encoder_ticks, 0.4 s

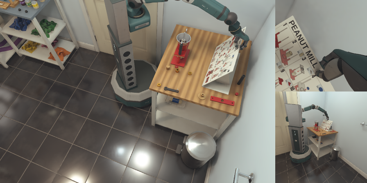R joints 52 58 51 32 -20, 542 -604 1021, -12 -17 -98, 81 -59 0, 0, tips 15 39 124, 23 54 125, 8 52 125. Torso joints 679. Base. Camera -406 -1247 2125, 16 49 -86, 92 -40 -6
2635,2706,2633,2413,1825,0,15,39,124,23,54,125,8,52,125,679,0,0,2048

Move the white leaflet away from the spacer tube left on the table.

2638,2554,2868,2329,1824,0,17,56,117,22,47,122,6,42,120,679,0,0,2048
